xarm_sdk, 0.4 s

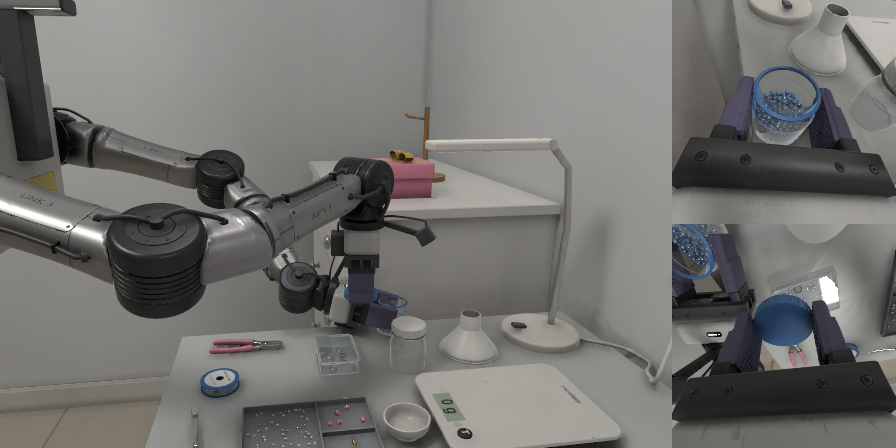R 643 -186 865, -1 1 -100, -17 -99 0, 51. L 712 -113 787, 94 -27 -21, -28 -96 0, 53. Camera 501 -911 1160, 14 96 -25, 99 -14 0
right.set_servo_cartesian([643.0, -186.0, 865.1, -179.8, 0.6, -9.7])
right.set_gripper_position(464)
left.set_servo_cartesian([711.9, -113.4, 787.2, -179.5, -78.1, -16.5])
left.set_gripper_position(484)

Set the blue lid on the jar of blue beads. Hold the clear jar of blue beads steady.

right.set_servo_cartesian([702.4, -129.1, 855.7, -180.0, -0.1, 0.5])
right.set_gripper_position(362)
left.set_servo_cartesian([711.8, -113.2, 787.3, -179.8, -78.1, -16.3])
left.set_gripper_position(380)
